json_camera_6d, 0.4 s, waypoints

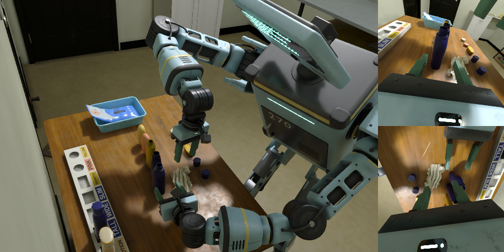R -12 94 1041, -18 80 57, -76 26 -60, 54. L -70 207 1055, -40 -39 83, 92 -19 35, 64. Base. Camera 1598, 7 -78 -62
{"right": {"position": [-0.012, 0.094, 1.041], "rotation": [0.627, 0.539, -0.563, -0.758, 0.256, -0.600], "gripper": 0.054}, "left": {"position": [-0.070, 0.207, 1.055], "rotation": [-0.024, -0.899, -0.437, 0.918, -0.194, 0.347], "gripper": 0.064}, "base": [0.000, 0.000, 0.000]}

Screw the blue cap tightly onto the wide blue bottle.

{"right": {"position": [0.054, 0.109, 1.129], "rotation": [0.945, 0.264, -0.193, -0.314, 0.561, -0.766], "gripper": 0.054}, "left": {"position": [-0.071, 0.207, 1.055], "rotation": [-0.024, -0.899, -0.437, 0.918, -0.193, 0.347], "gripper": 0.064}, "base": [0.000, 0.000, 0.000]}
